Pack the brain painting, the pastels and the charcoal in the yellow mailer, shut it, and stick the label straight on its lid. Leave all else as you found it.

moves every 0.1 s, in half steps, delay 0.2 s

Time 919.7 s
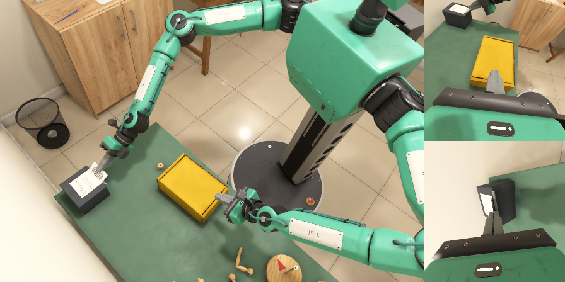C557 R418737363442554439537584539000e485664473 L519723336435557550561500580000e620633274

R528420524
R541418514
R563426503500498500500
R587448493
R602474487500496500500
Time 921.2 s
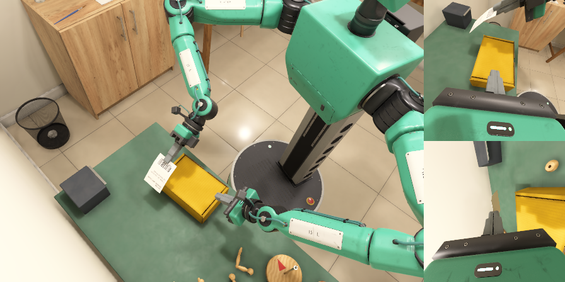C557 R481713361446555436535583542000e483654481 L519723336435557550561500580000e620633275

R579510490e505522459
R554508494
R527504499
R507500501
hold
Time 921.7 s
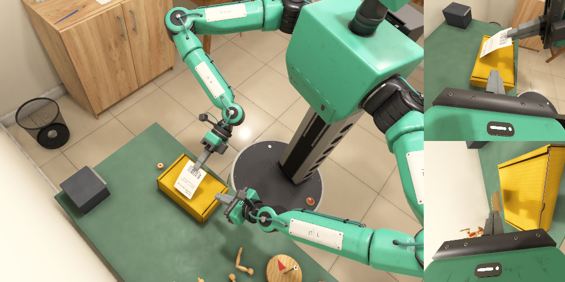C557 R504717358448555435535583543000e484660469 L519723336435557550561500580000e620633275

hold
hold
hold
R500516509499500503500 L486504512
R499532516 L470510525
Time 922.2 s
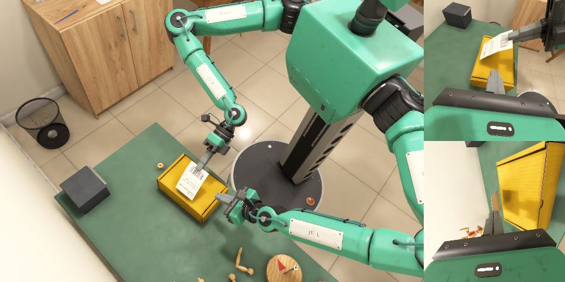C557 R505717358448555435535583543000e484660468 L519723336435557550561500580000e620633275

R504542520 L450516538
R509542522 L437520547
R513542520e506528503 L430524553500498500500
R514542518e505524502 L436526550
R514538513 L457534534
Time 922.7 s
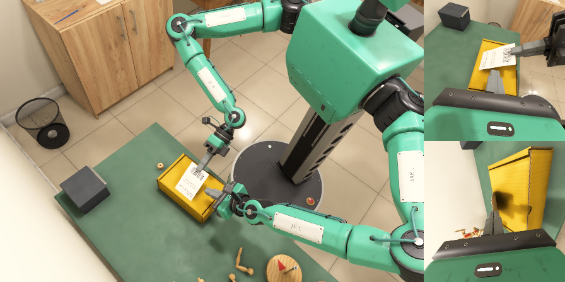C557 R506726362447554435534584543000e485667471 L509726343435558550561500579000e609639277

R511532512 L480538517
R506516506 L494534506
R504506503 L497528499
L492514489
L484504479
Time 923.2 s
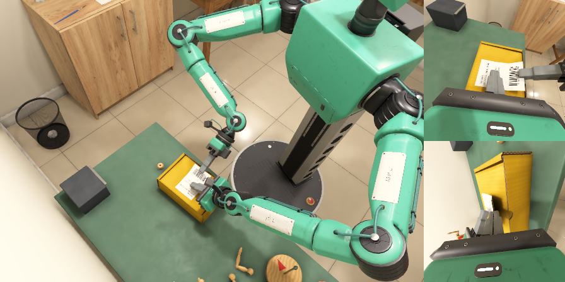C557 R508735365447554435534584543000e487673472 L499736350435558549560500580000e598650281

L482504474
L482504475
L490504485
hold
hold
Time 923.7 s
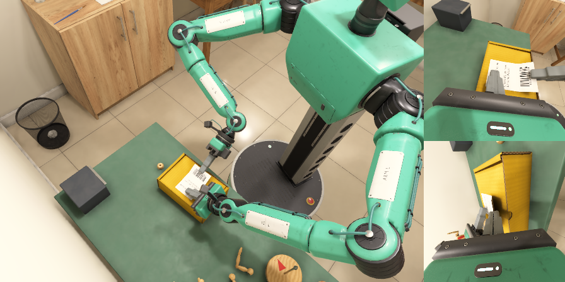C557 R508735365447554435534584543000e487673472 L494737345434557549560500580000e596649283

hold
R501498502500500500510
R501498502500500500509
hold
hold
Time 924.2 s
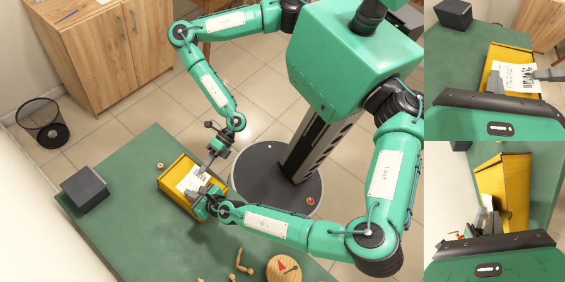C557 R508735365447554435534584543003e487673472 L494737344434557549560500580000e595649283

R506498508
R517498518
R515492533500500500506
R498480544
R472466551498500501514e490462557 L508504507
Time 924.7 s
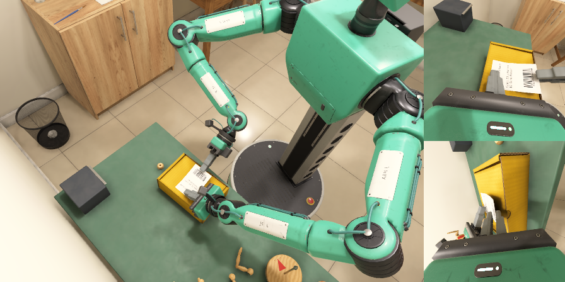C557 R510735366447554435534584543008e487673473 L494737344434557549560500580000e595649283

R451454553 L516506517
R435448552500500500514 L526506527
R428446552 L531506533
R430450551500500500512 L533506537
R434454546e510446574 L536504538
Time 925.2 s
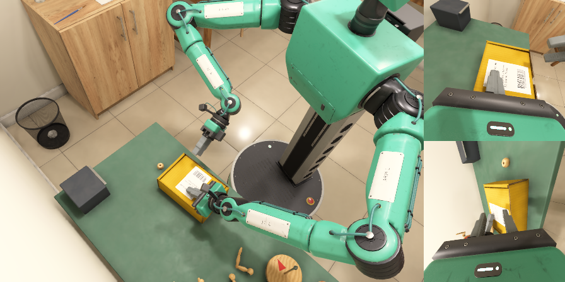C557 R501725379447554434534584542042e485663490 L496737347434557549560500580000e597651282

R444460539500500500506 L536504538
R459470529 L534504539500500500500
R478484518 L532504535
R492492506 L528504531
L520492521
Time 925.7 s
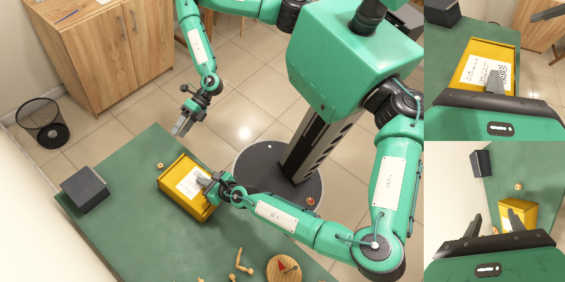C557 R484714390447554434534584542060e487651509 L504738358434557549560500580000e602659280

R502498499 L514474509
L518454491500500500516
L537446471
L554444456500500500532
L562446447
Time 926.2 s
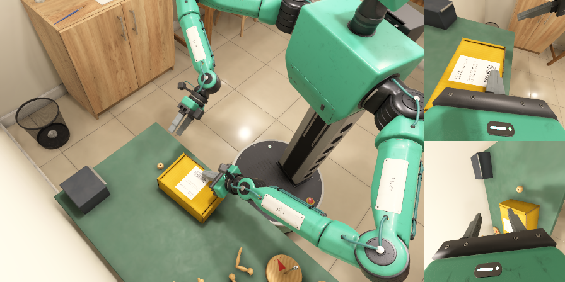C557 R483714391447554434534584542060e487650511 L509733361434557549560500580004e606657279

L562450447500500500517
L559452449
L550460458499502498508
L537470471
L521482484500500500500
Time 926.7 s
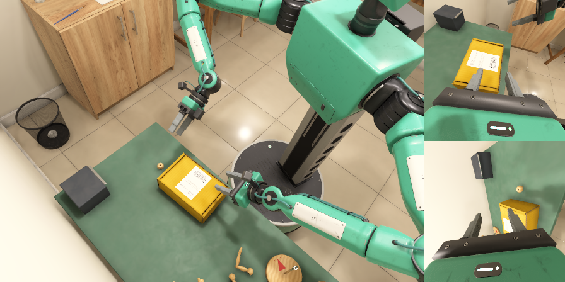C557 R483714391447554434534584542060e487650511 L525719347434557549559500581052e624639273

L509494495
L504498498
hold
hold
hold
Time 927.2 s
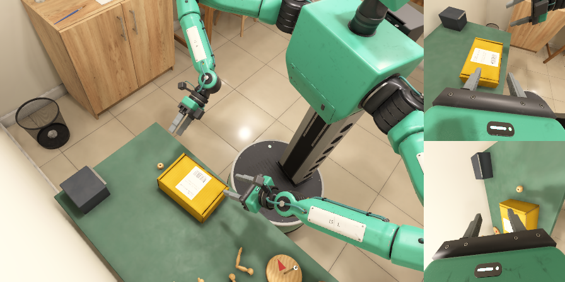C557 R483714391447554435534584542060e487650510 L530715343434557549560500580060e630631273

hold
hold
hold
hold
hold
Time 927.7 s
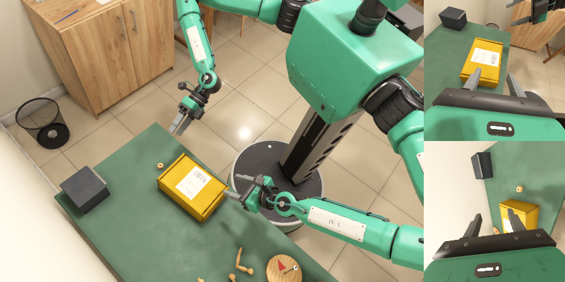C557 R483714391447554434534584542060e487650510 L530715343434557549560500580060e630631273

hold
hold
hold
hold
hold
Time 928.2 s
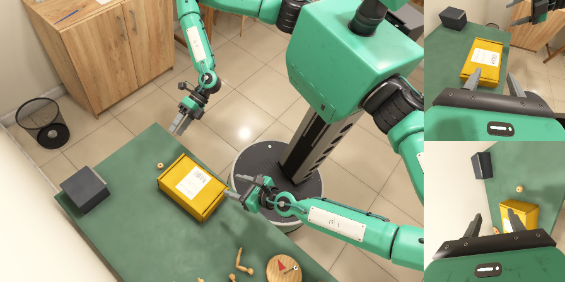C557 R483714391447554434534584542060e487650510 L530715343434557549560500580060e630631273

done
